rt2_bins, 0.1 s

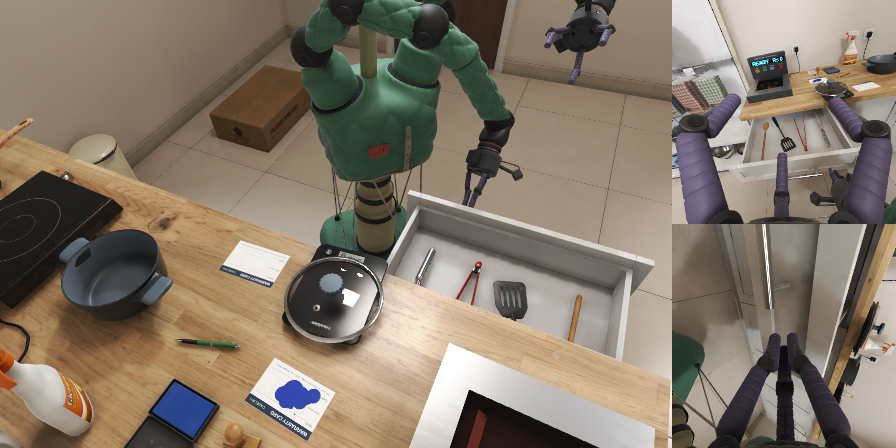R 443 123 65, 58 -59 -57, 71 2 70, 10. L 463 286 460, 68 -73 -7, -68 -66 30, 102. Camera 1152 -398 946, -65 13 -75, 29 95 -9

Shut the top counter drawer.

0 134 121 127 128 128 128 237 128 128 128 128 128 128 0
